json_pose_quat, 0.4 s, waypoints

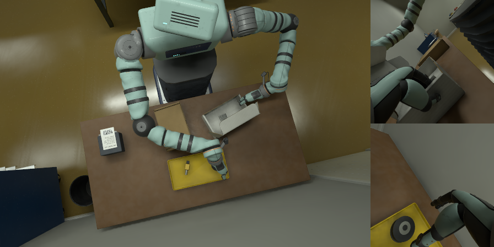R 637 43 835, 0 0 -100, 96 26 0, 78, tips 13 -7 104, 17 82 106, 3 85 105. L 345 247 769, 8 -30 -95, -25 92 -31, 3, tips 14 -35 102, 18 -50 104, 3 -50 104. Base. Camera 556 -107 1975, -14 3 -99, 22 98 0
{"right": {"position": [0.637, 0.043, 0.835], "rotation": [0.001, -0.607, -0.795, 0.000], "gripper": 0.078, "thumb": [0.013, -0.007, 0.104], "index": [0.017, 0.082, 0.106], "middle": [0.003, 0.085, 0.105]}, "left": {"position": [0.345, 0.247, 0.769], "rotation": [0.022, -0.131, 0.979, -0.157], "gripper": 0.003, "thumb": [0.014, -0.035, 0.102], "index": [0.018, -0.050, 0.104], "middle": [0.003, -0.050, 0.104]}, "base": [0.000, 0.000, 0.000]}

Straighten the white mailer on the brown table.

{"right": {"position": [0.637, 0.044, 0.835], "thumb": [0.013, -0.007, 0.105], "index": [0.017, 0.085, 0.106], "middle": [0.004, 0.086, 0.105]}, "left": {"position": [0.347, 0.255, 0.768], "rotation": [0.012, -0.066, 0.986, -0.155], "gripper": 0.000, "thumb": [0.016, -0.056, 0.090], "index": [0.017, -0.031, 0.096], "middle": [0.004, -0.041, 0.100]}}
